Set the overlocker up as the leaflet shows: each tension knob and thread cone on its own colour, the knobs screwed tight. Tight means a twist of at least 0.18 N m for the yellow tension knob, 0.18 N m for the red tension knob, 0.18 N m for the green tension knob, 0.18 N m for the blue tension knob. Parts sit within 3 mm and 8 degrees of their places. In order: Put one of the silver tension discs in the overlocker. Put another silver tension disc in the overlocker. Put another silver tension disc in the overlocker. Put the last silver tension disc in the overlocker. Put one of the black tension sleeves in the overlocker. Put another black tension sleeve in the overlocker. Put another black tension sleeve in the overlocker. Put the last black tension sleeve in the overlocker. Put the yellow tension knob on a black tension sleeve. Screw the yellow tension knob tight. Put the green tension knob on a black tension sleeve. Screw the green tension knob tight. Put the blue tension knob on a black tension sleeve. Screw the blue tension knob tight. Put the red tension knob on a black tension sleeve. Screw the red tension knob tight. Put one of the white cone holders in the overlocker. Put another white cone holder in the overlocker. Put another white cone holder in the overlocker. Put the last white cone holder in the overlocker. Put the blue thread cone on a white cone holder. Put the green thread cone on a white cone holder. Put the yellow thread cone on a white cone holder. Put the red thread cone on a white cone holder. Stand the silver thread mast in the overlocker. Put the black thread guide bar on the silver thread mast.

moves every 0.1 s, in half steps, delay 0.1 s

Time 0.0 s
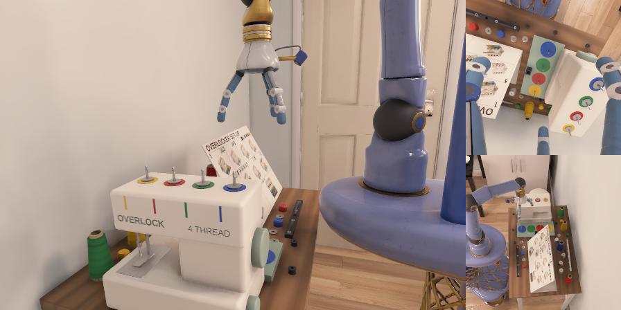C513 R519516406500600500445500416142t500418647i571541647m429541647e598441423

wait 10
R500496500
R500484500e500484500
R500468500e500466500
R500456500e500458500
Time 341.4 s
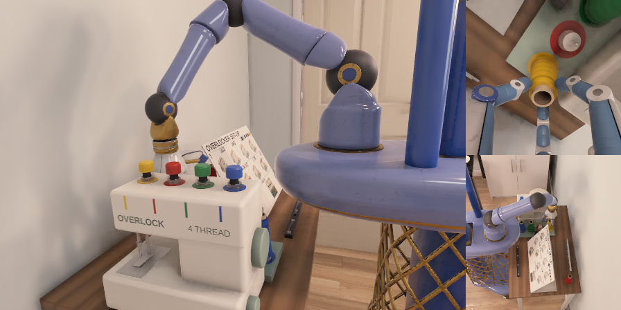C513 R464573420501600502482502402038t500472647i523513646m477513647e511449449

R503418510e543458517
R504402518
R504396530
R505402542497500499500
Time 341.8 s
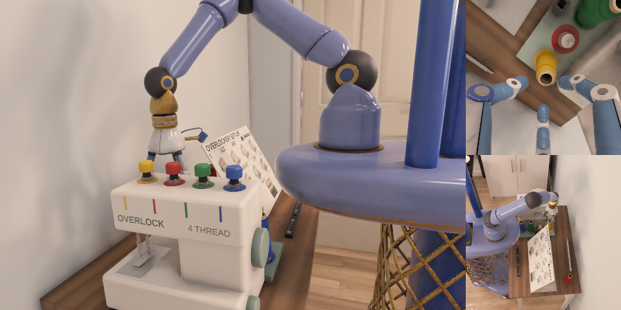C513 R465554423501600502482502402047t500469647i527515646m473515647e522438452

R509412560
R512426576
R512446591
R514464601
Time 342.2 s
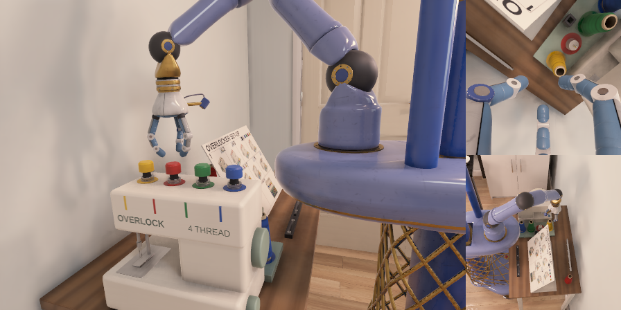C513 R467538435500600501482501402047t500469647i528516646m473515647e532432456

R514482607e536502541
R515496611
R516510608500500500500
R515518606
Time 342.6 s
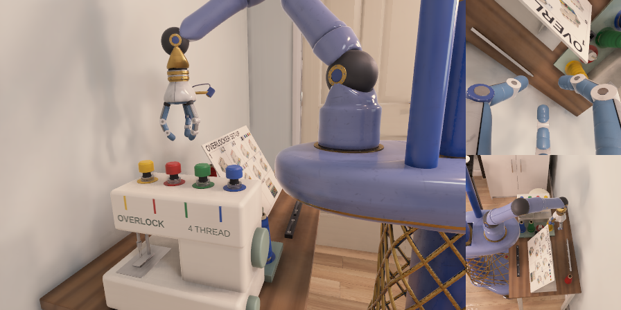C513 R470533461501600501482501402047t500468647i527516646m472515647e542432466

R515524605
R515530605
R514532603
R514534603
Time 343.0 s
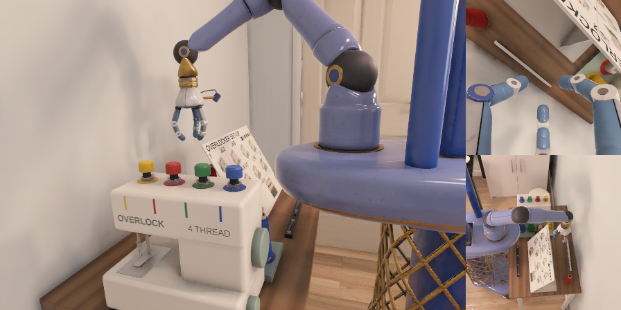C513 R473539484501600500482500402047t500468647i528516646m473515647e544439476

R514538603
R514540601501500502500e508550550
R514542601
R514546601
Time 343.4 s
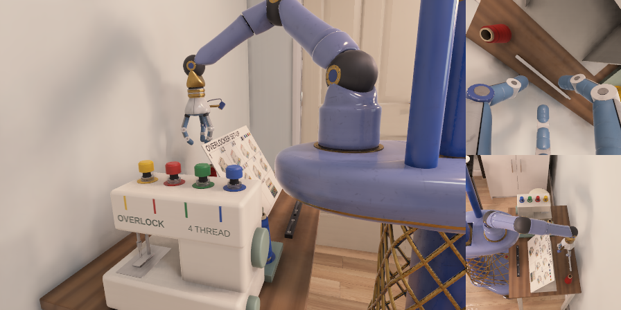C513 R476547506500600500482500402047t500468647i527516646m472515647e546450486

R512550595
R511556591
R510564583
R510568570
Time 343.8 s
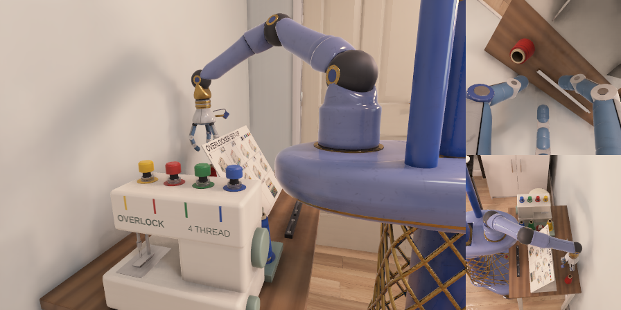C513 R479559527500600500482500402047t500468647i527516646m472515647e544464494

R505564549501500502500
R501556529
R499534511
hold
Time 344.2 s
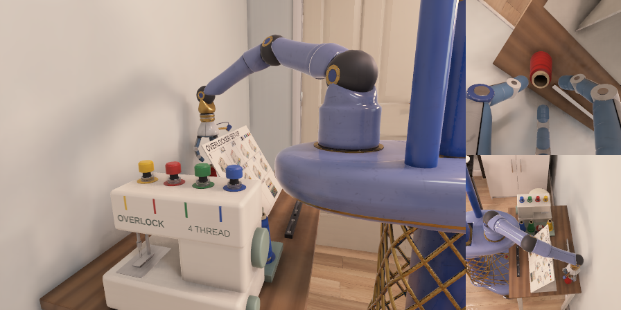C513 R481573537500600499482499402047t500468647i527516646m473515647e542475497

hold
hold
hold
hold
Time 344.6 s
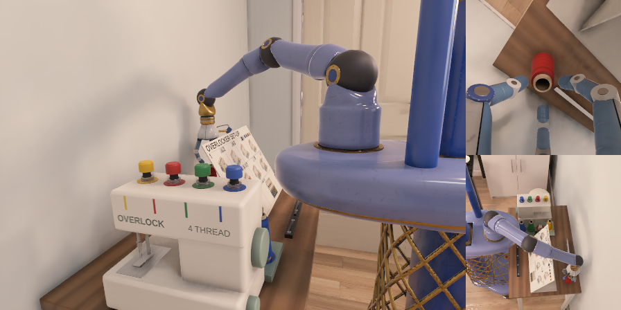C513 R480573537500600500482500402047t500468647i527516646m473515647e542474497

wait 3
R501512502
R503524503
R503532501
R502532499
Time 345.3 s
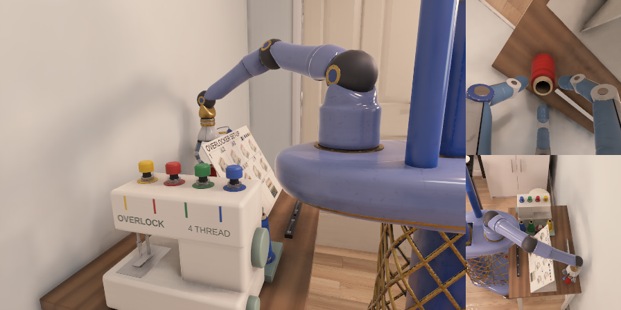C513 R481576537500600500482500402047t500468647i527516646m473515647e542477498

R500528500
R500520500
R500512500
hold
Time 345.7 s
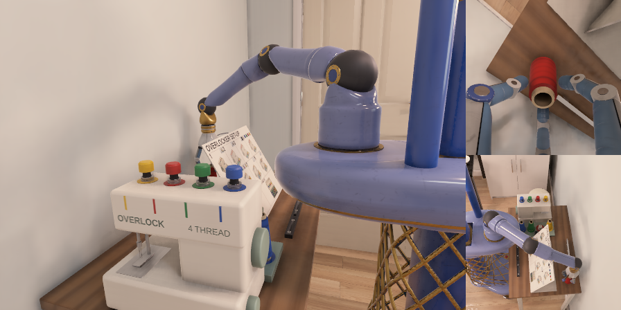C513 R481582537500600500482500402047t500468647i527516646m473515647e541480498

hold
hold
Rt500506500i496498500m505497500
hold
Rt500506500i496498500m505497500
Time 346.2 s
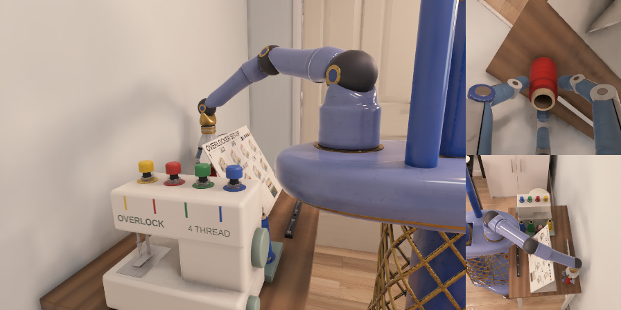C513 R481582537500600500482500402040t500473647i525514647m476514647e541480498

Rt500506500i496498500m505497500
Rt500506499i496498500m505497499
Rt500502499i499499500m503499499
Rt500507497i493495497m508495496
Rt500512495i486492494m514492493
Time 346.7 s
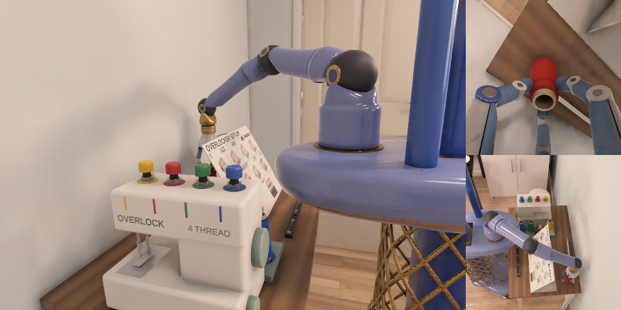C513 R481582537500600500482500402035t500476647i523513647m479512647e541480498

Rt500515493i483490491m517490491
Rt500514494i484491492m516490492
hold
hold
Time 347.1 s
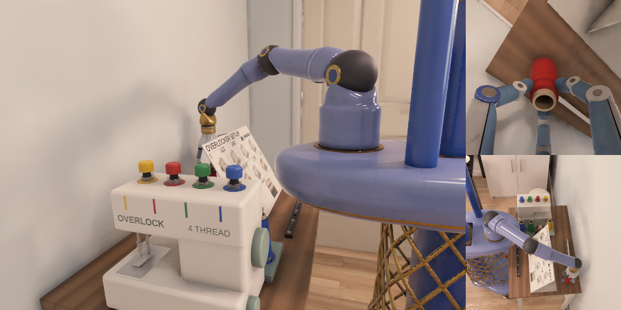C513 R481582537500600500482500402032t500477646i522513646m480512646e541480498

R500492500
R500482500
R501460497
R503438495e512464498
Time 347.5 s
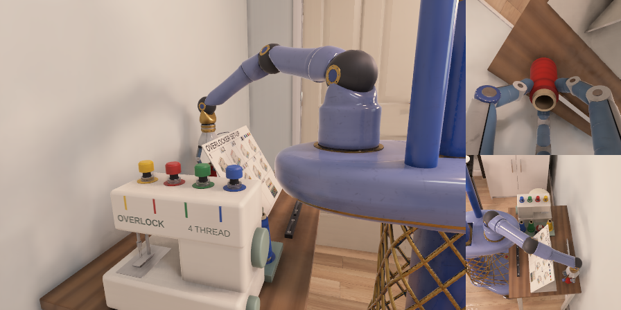C513 R481578537500600500482500402032t500477646i522513646m480512646e542477497

R501416489500502500500e518448492
R500402479e518434484
R500396466499504498500e518428477
R501398458
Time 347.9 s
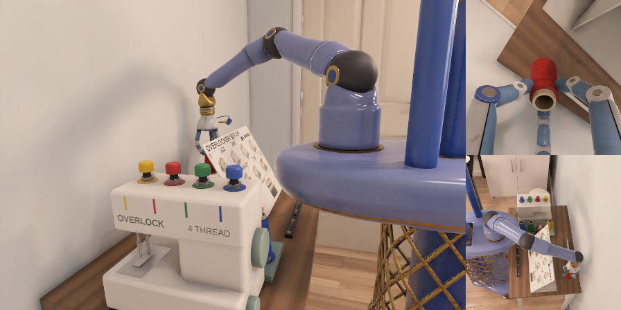C513 R481558533500600501480501402032t500477646i522513646m480512646e546463494

R500402448
R501406437498504501500
R502414428
R502422422497502499500i485489492m515489492
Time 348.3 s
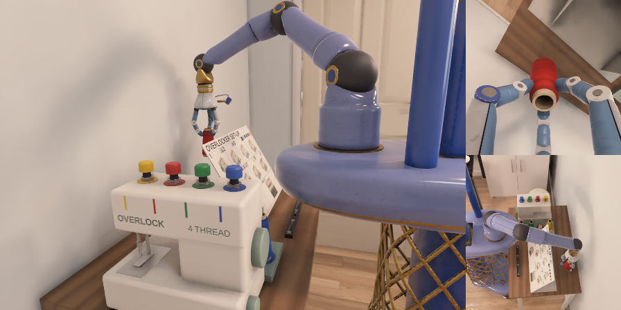C513 R481537519499600501478501402032t500477646i522513646m480512646e551447486

R500428416497502499500
R500432410499504498500
R501440405
R500446403497504499500e516454451
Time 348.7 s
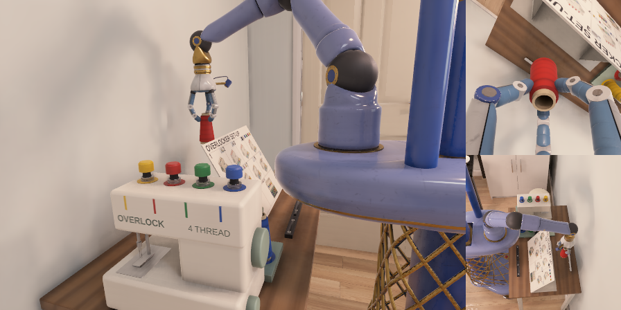C513 R481524503500600501476501403032t500477646i522513646m480512646e553436477

R499450399e516458451
R500454397498502501500
R500458395498502501500
R499462393497504499500
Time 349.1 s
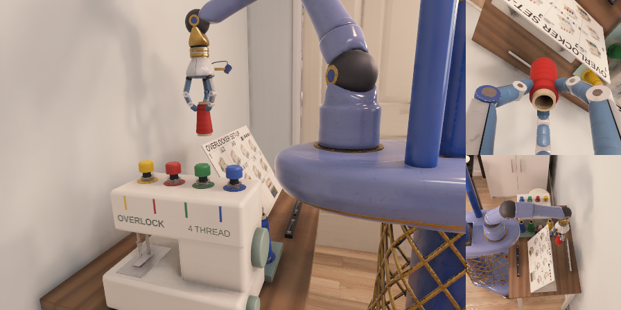C513 R481513478499600501474501403032t500477646i522513646m480512646e557424461

R499468393
R500474391497502499500
R500484389498502501500
R500494389498504501500
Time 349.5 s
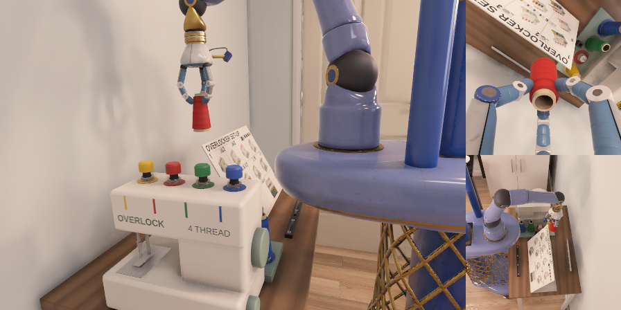C513 R482508457500600501472501404032t500477646i522513646m480512646e558419451

R500508391
R499522393498502501500
R500542401498504501500
R501560411
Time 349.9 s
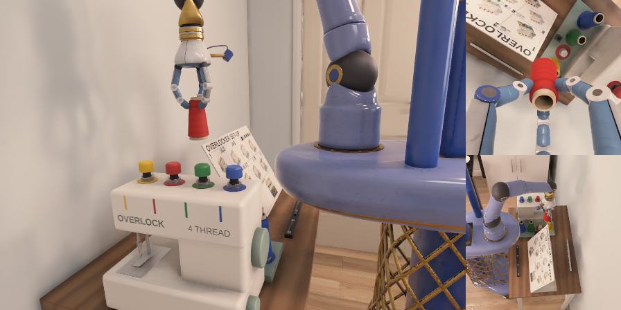C513 R482513431500600501469501405032t500477646i522513646m479512646e556416441

R500578429498502501500e450520522
R500590441498502501500
R499598456498502501500
R500602466498504501500
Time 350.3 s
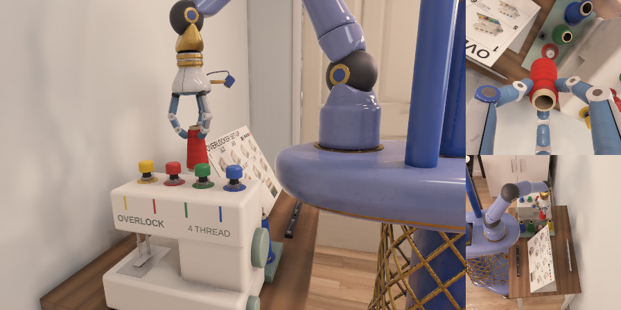C513 R482532418500600501467501405032t500477646i521513646m479512646e542422445

R500604479
R500600487499502503500
R500584494
R501564497501502502500
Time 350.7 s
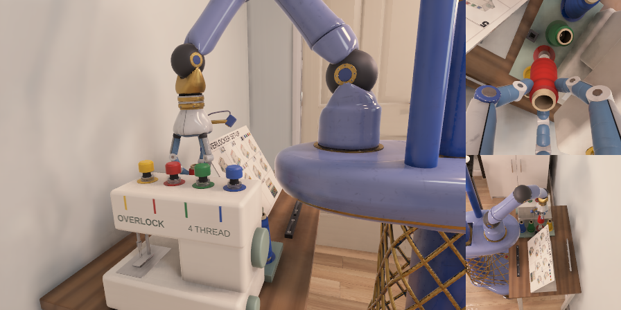C513 R482553414500600500466500406032t500477646i521513646m479512646e528431446

R500534500
R500510500
hold
hold
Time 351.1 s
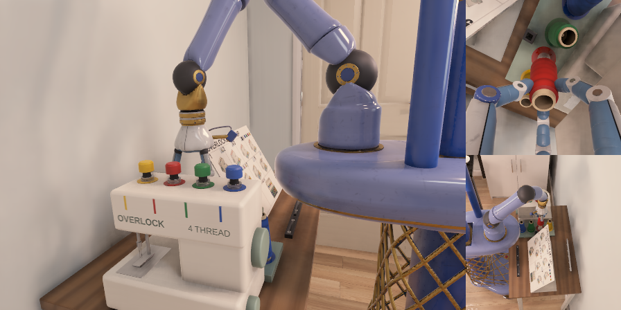C513 R482558414500600500465500406032t500477646i521513646m479512646e525433445

R500510500
R502522499
R502530499
R502532499
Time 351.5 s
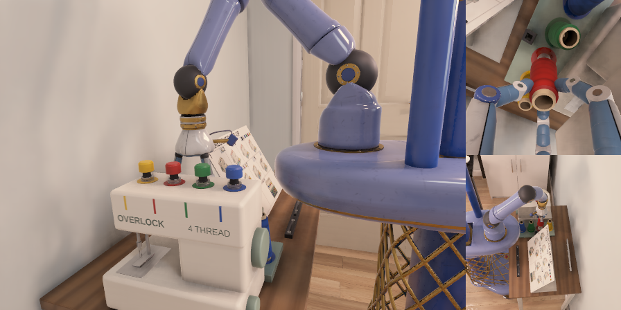C513 R482562414500600500465500406032t500477646i521513646m479512646e522435444

R500534500
R502536499
R500536500i486488492
R501532502
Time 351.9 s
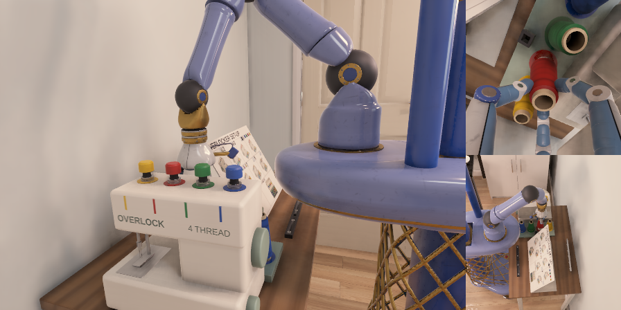C513 R482570414500600500465500406032t500477647i522513646m480512646e516439443

R501526502
R500520500
R499516498
R500512500
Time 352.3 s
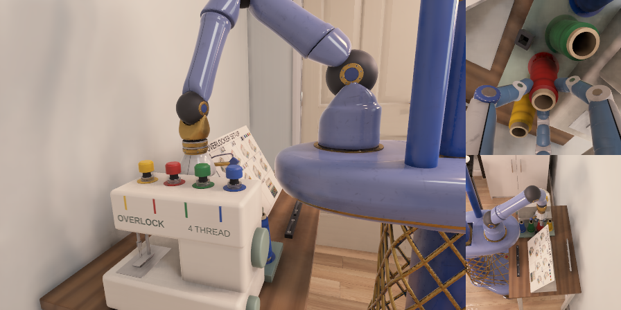C513 R482575414500600500465500406032t500477647i522512646m480512646e513442441

Rm514489493
R500500500
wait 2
Rt500507498i493494497m507494497
R500498500t500501500i500500501m501500500
Rt500499500i501500500m499501500
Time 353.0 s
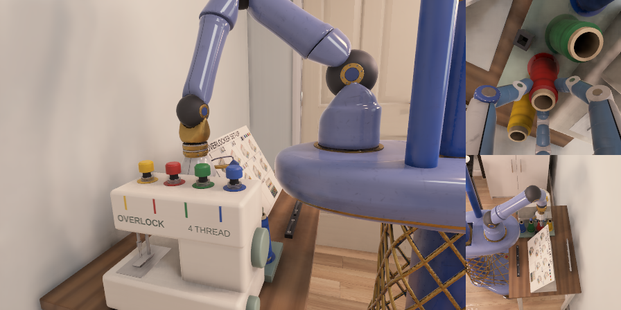C513 R482576414500600500465500406033t500476647i522512646m479511646e513442441

R500496500t500499500i501501500m499501500
R500492500t500498499i501501499m498501499
R500482500t500498499i502501499
R501462502t500495500i504502500m496502500
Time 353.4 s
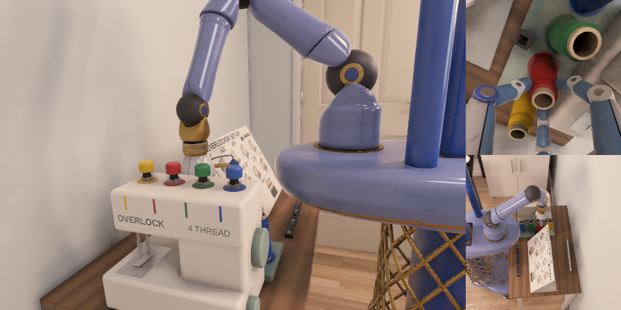C513 R482575414500600500465500406037t500473647i524514646m477513646e514441441

R501442502t500496500i503502501e539470523
R499418504m497502501
R497402509
R496394514499506498500m499501500
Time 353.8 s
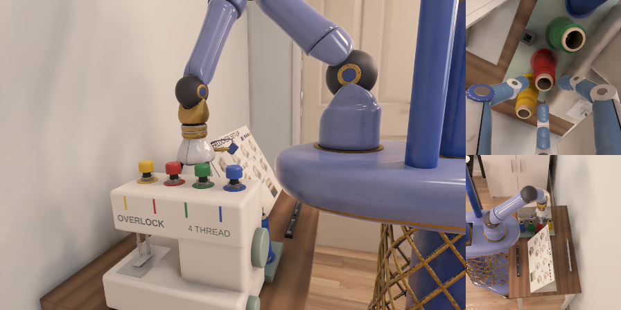C513 R482560415499600501465500406045t500469647i527516647m474515647e526432446

R492394520499514498500
R486400534499526498500
R478410549497538499500
R470436569497544499500
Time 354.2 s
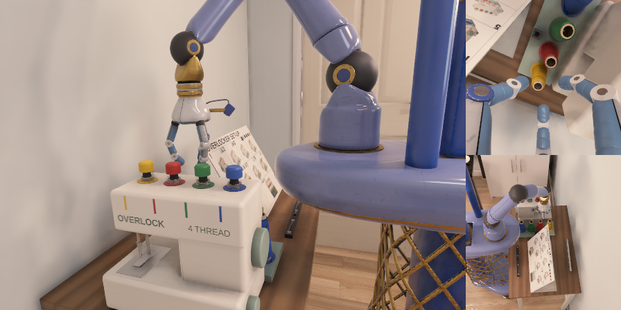C513 R479537421499600500451500413046t500469647i527516647m473515646e540423446

R463466586500544500500
R459500593500544500500
R459528595498544501500
R462548590499542503500
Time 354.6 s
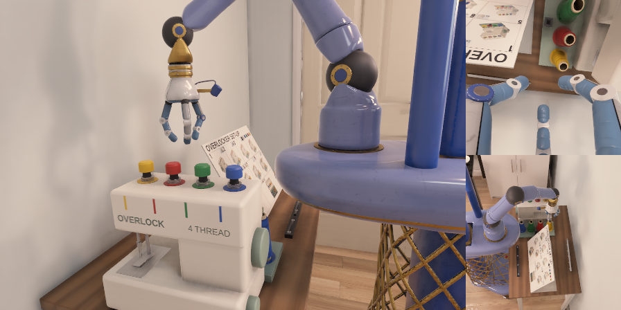C513 R471533439500600499425499433046t500469647i527516647m473515646e538426452

R463558588501544502500
R466564583503544501500e459546541
R466570578501542502500
R468574576501542504500
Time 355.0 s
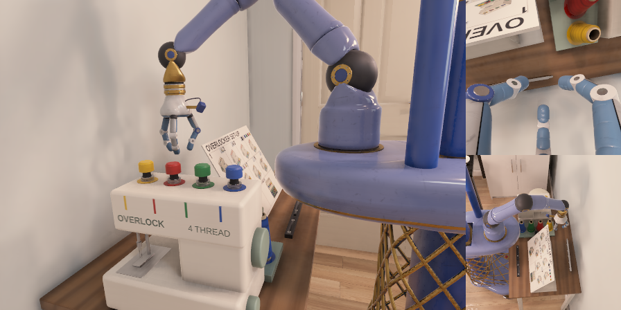C513 R463545458499600499408499461046t500469647i527516647m473515646e530437461

R469578573503544503500
R470580569503544503500
R471584566501544504500
R475588559501544504500
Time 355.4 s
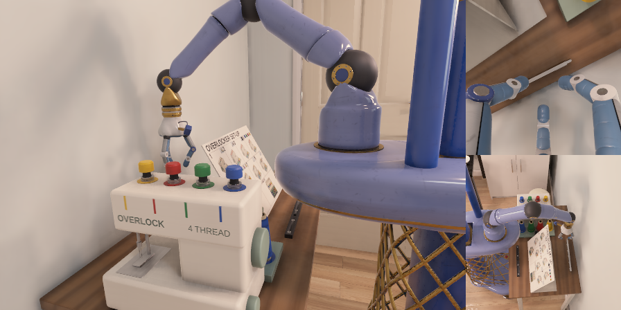C513 R457560472498600499401498489046t500469647i527516647m473515646e522447466

R477592552503542503500
R482598542503542503500
R485596532501540504500
R492584520501532504500
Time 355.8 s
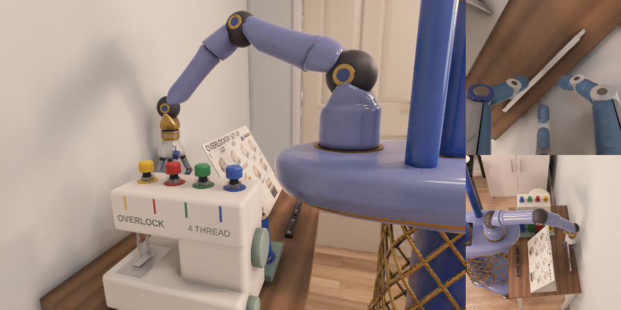C513 R452583484497600500403497525046t500469647i527516647m473515646e512467470

R497566509503522503500
R499536503503510501500
hold
hold
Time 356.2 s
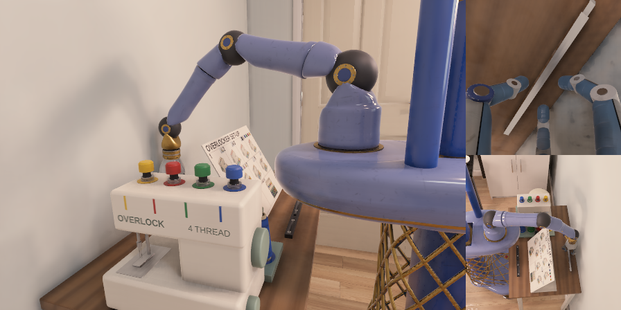C513 R451594486497600501407496537046t500469647i527516647m473515646e509474470

hold
R499508498t500505500i496497500m504498500
R496520495500502500500
R497526497t500501500i498499500m501499500
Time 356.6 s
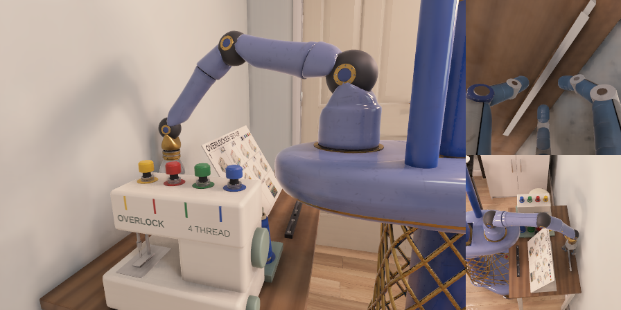C513 R451596486496600502407496538042t500472647i525514647m475515646e508475469

R499526498t500505499i493496498m507496498
R500520500t500501500i499500500m501499500
R500516500t500504499i495497498m505497499
Rt500499501i502501501m498501501
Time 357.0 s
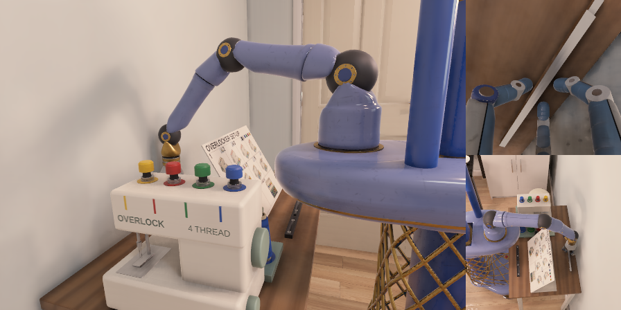C513 R451601485497600502408496538033t500475646i521512646m479512646e507479469

hold
R499500498
Rt500499500
R500500500
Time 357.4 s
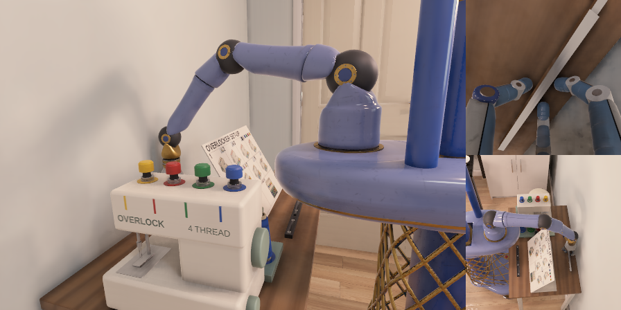C513 R451602485496600502408496538036t500474647i522513647m477513647e507479469

hold
Rt500505500i495497500m504498500
hold
Rt500505500i495497500m504498500
Rt500505500i495497500m504497500
Rt500505500i495497500m504497500
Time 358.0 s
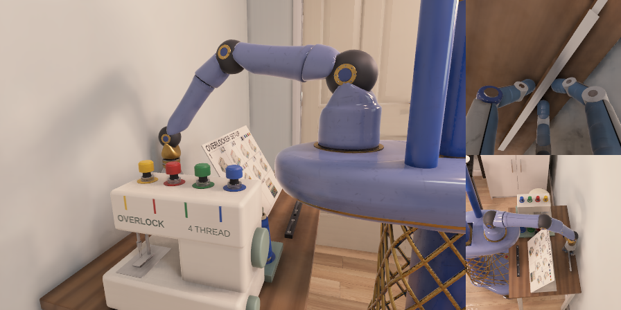C513 R451602485496600502408496538025t500480647i517510647m481511647e507479469

Rt500505500i495497500m504497500
Rt500501500m505498500
Ri500500499m505497500
Rt500500499m505497499
